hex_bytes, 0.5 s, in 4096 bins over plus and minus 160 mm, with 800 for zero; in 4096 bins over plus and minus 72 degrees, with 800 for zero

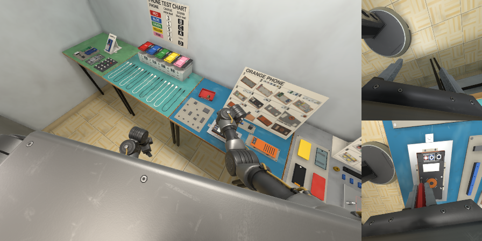R 300 750 368, 1 100 -1, 45 0 89, 16. L -210 778 257, 0 100 0, -38 0 93, 94. Base. Camera 842, 0 86 51, 100 0 0

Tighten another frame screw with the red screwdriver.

8018047ED7FD8098CDFEE80080080080080080024B800800800
